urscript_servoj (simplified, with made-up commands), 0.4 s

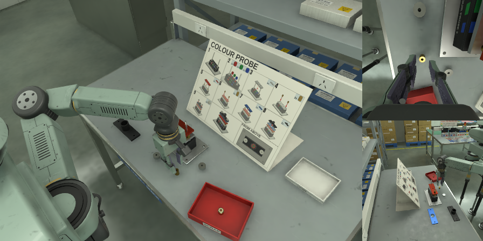R joints -80 107 78 133 69 87 37, 556 58 63, 0 0 -100, 100 -2 0, 28. Torso joints 586. Base. Camera 267 -413 820, 41 56 -72, 73 -67 -11
servoj([-1.3961, 1.8714, 1.3660, 2.3222, 1.2126, 1.5127, 0.6482])
rq_move(196)
set_torso([0.586])
set_base([0.000, 0.000, 0.0000])

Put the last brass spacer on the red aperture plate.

servoj([-1.3817, 1.8327, 1.4709, 2.3531, 1.3132, 1.4581, 0.6251])
set_base([0.000, 0.000, -0.0001])
